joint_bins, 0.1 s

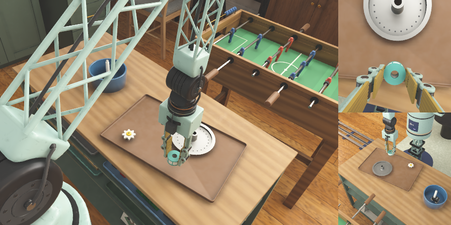R joints -3 48 138 3 -6 -8, 538 22 84, 0 0 -100, 13 -99 1, 50. Torso joints 227. Camera -12 -365 932, 57 45 -69, 68 -73 8

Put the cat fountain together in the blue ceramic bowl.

120 126 124 143 134 121 58 128
